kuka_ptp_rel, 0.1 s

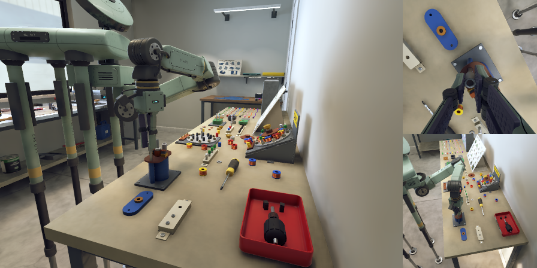R joints 3 111 70 116 63 97 18, 381 -360 140, 0 0 -100, -60 80 0, 14. Torso joints 617. Base. Camera 509 -975 331, 3 96 -26, 100 -3 1

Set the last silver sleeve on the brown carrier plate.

PTP_REL {A1 -0.04, A2 -0.10, A3 0.13, A4 0.19, A5 0.12, A6 -0.13, A7 -0.06}
GRIP(10.2)
